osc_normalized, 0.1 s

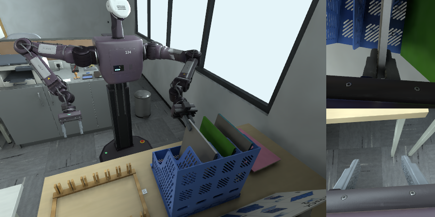R 326 -363 96, 64 -4 -77, -6 -100 0, 70. L 741 109 282, 94 -16 -29, 14 99 -10, 10. Base. Camera 1183 -281 728, -74 41 -53, 46 89 4

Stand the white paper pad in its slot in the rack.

[-0.002, 0.000, 0.001, 0.000, 0.000, 0.000, -0.27, 0.000, 0.000, 0.000, 0.000, 0.000, 0.000, 0.56, 0.000, 0.000, 0.000]
